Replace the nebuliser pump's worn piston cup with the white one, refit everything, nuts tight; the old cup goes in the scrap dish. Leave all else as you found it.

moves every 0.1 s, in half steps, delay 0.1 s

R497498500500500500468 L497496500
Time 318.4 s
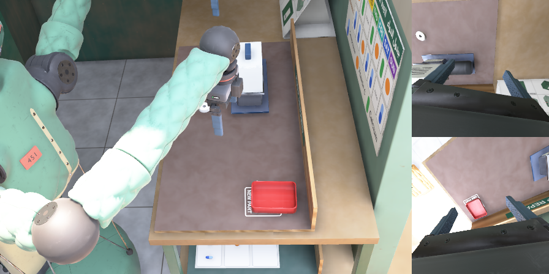C547 R491719471500600500531500595110e417684370 L492725607500600500531500595110e385687674

R502496513
R509494536500498500500
R515492565500496500500
R523490590502492499500
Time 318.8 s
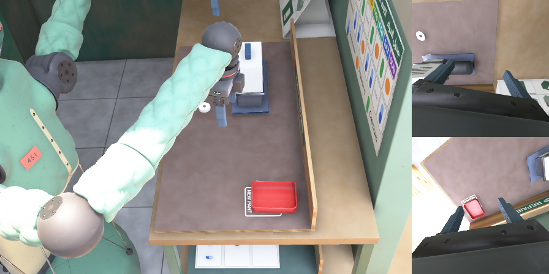C547 R493719476500600500530500595078e418683373 L492725607500600500531500595110e385687674

R526488605500490497500e549494603
R527488609499490498500e546492612
R527486609500492500500e544496616
R527488606502492499500
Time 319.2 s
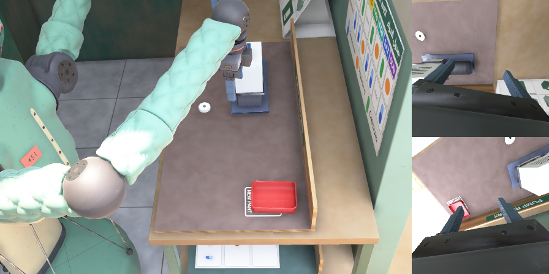C547 R499717498500600499524501597078e427681392 L492725607500600500531500595110e385687674

R527490606502490499500
R527492606502490499500
R527494609502490499500 L496496498
R527496606499490498500
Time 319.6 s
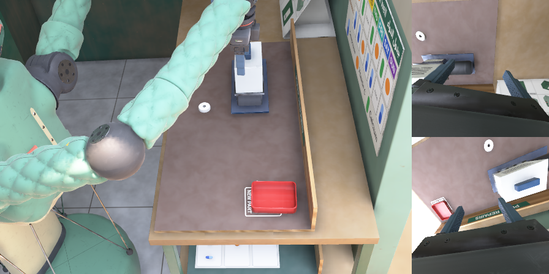C547 R506716521499600500518500598078e434682414 L492725607500600500531500595110e385686674

R524500598499490498500e516514629
R521504591500490497500e512516619
R516506567502492499500e509520595
R511508546502492499500
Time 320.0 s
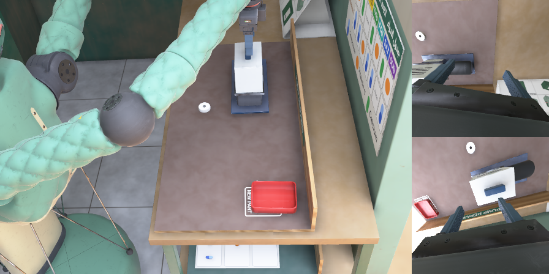C547 R511717541500600500510500599078e437683437 L492725608500600500531500595110e385686674

R506510525502492499500
R502512513
R499510506500498500500
R497506502
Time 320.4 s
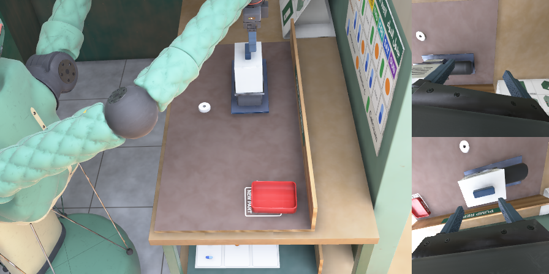C547 R513719547500600500506500600078e438685445 L492725607500600500531500595110e385686674

R497504500
R496504498
hold
hold
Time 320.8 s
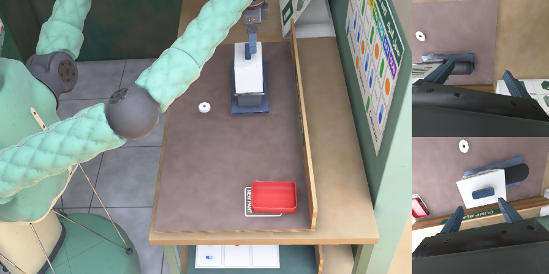C547 R513721547500600500506500600078e438686446 L492725607500600500531500595110e385686674

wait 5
R496496498
R495494496
hold
hold
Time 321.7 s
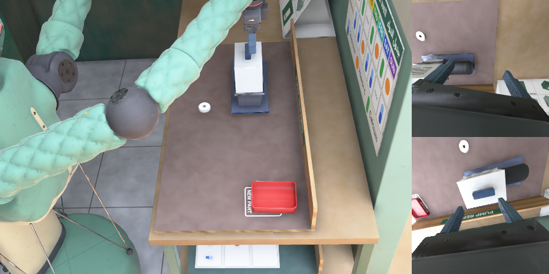C547 R513721547500600500506500600078e438686445 L492725607500600500531500595110e385686674

hold
R484510509499498498500
R473524517
R476536515
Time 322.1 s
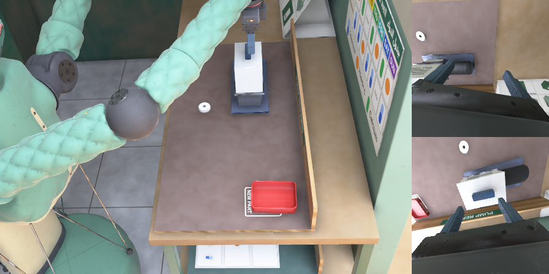C547 R511722548500600500505500600078e438686445 L492725607500600500531500595110e385686674

R486538505
R493534500
R496524498
R497512500
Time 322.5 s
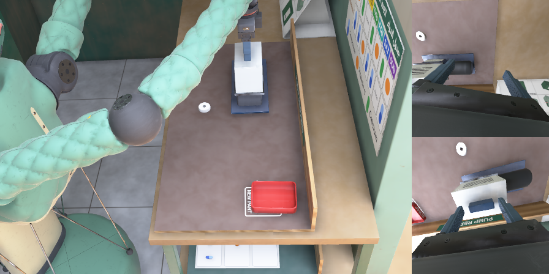C547 R509730549500600500505500600078e440689444 L492725607500600500531500595110e385686674

hold
hold
R496496498500500500460
R496496498500500500460
R496498498502500499460
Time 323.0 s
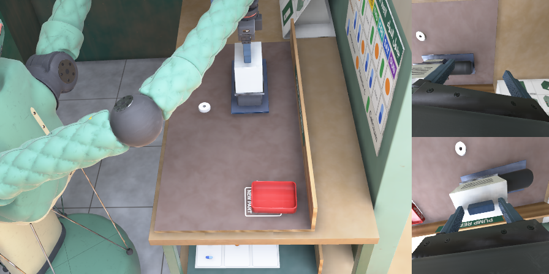C547 R509731550500600500505500600078e440690443 L491725607500600500531500595110e385686674

R496498498502500499460
R496496495500500500460
R496496495500500500490
R496496495500500500490
R496496495500500500490
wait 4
R496484495
R496470495
